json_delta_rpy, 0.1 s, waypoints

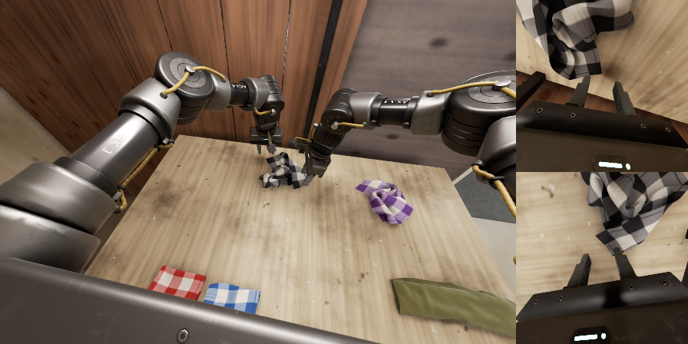R 581 -72 897, 0 14 -99, 99 11 2, 43. L 687 86 897, 21 -1 -98, -14 99 -4, 42. Base. Camera 126 14 1446, 63 12 -77, 18 -98 0

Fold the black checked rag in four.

{"right": {"position": {"x": 6.1, "y": 6.2, "z": -4.2}, "rotation": {"roll": -0.1, "pitch": 0.5, "yaw": -5.5}}, "left": {"position": {"x": 5.6, "y": -8.0, "z": -6.3}, "rotation": {"roll": 0.7, "pitch": -0.8, "yaw": -6.0}}, "base": {"forward": -0.3, "left": 0.0, "turn_left": 0.0}}
